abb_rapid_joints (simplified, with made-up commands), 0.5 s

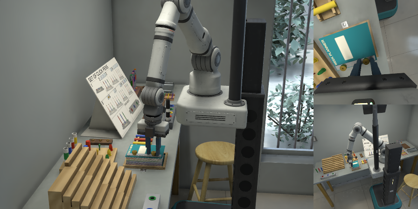R joints -69 41 117 1 21 168, 222 433 847, 0 0 -100, -99 15 0, 26. Torso joints 554. Base. Camera -53 1874 1531, 17 -93 -32, -98 -18 0
MoveAbsJ [-69.4,41.2,117.5,0.5,21.4,167.7], v10, fine, tool0;
g_MoveTo 26.4;
Set_torso [554.4];
Set_base [0.0,0.0,0.0];

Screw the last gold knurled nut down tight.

MoveAbsJ [-69.4,41.1,117.4,0.4,21.6,134.5], v10, fine, tool0;
